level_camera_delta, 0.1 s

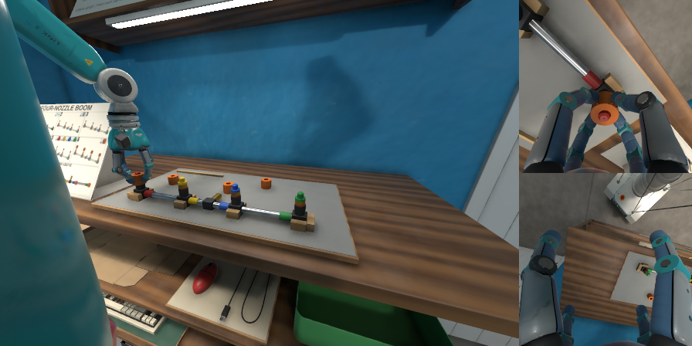R 264 -127 124, 0 100 0, -68 0 73, 126, tips 0 -73 123, 72 0 123, 0 72 123, -72 0 123. L -321 158 428, 0 100 1, -26 0 -97, 24, tips 0 18 123, 19 0 123, 0 -20 123, -18 0 123. Base. Head 47 19. Camera 233, 0 33 95, 100 0 0

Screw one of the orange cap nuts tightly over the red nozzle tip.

R500500500 L500500500500499500502t500502500i502500500m500498500r498500500 B500500500
